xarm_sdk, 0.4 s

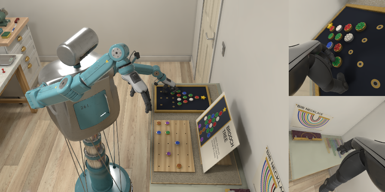R 505 55 621, 0 0 -100, 100 0 0, 96, tips 15 -12 123, 21 106 124, 4 106 125. L 34 666 30, 1 1 -100, -64 -77 -1, 23, tips 17 -20 107, 17 -71 105, 6 -44 74. Base. Camera 1201 -436 1386, -61 45 -65, 61 79 -3
right.set_servo_cartesian([504.9, 54.8, 620.9, -179.8, 0.0, 89.9])
right.set_gripper_position(850)
right.move_thumb(15.0, -12.0, 123.1)
right.move_index(21.2, 105.6, 124.3)
right.move_middle(4.0, 106.3, 125.3)
left.set_servo_cartesian([34.5, 665.9, 29.7, -179.4, 0.1, -39.6])
left.set_gripper_position(199)
left.move_thumb(16.6, -20.0, 106.8)
left.move_index(17.1, -71.5, 104.7)
left.move_middle(6.4, -43.6, 74.3)
base.move(0.0, 0.0, 0.0)

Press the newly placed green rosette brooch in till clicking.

right.set_servo_cartesian([505.0, 55.8, 620.7, -179.8, 0.1, 89.9])
left.set_servo_cartesian([32.8, 663.9, 17.4, -179.8, -0.1, -39.6])
left.set_gripper_position(201)
left.move_thumb(16.6, -21.0, 106.8)
left.move_index(16.2, -73.8, 108.6)
left.move_middle(6.5, -43.6, 74.4)
base.move(0.0, -0.1, 0.0)
